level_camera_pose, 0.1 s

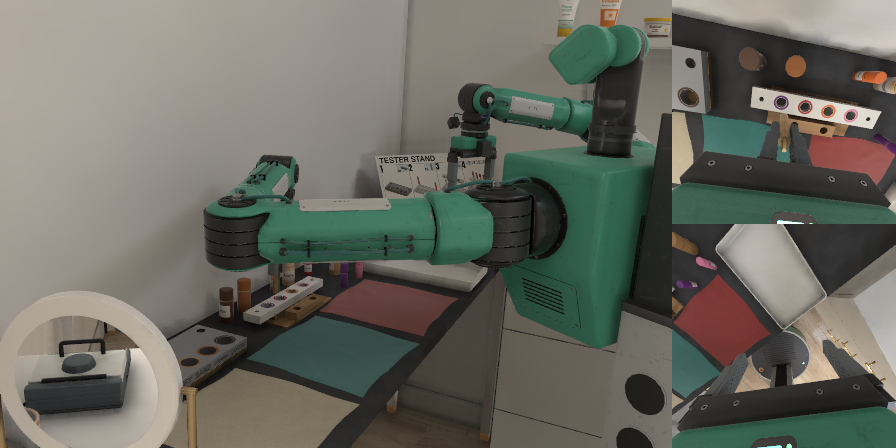R 336 301 1518, 0 100 0, 83 0 56, 110. L -114 449 1289, 0 100 1, 46 -1 89, 15. Base. Camera 567, 1 26 97, 100 -3 0
R584575630500600500583500556110 L471612572500600501546499589015 B500500500

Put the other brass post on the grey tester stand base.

L463612564499600500546500589000
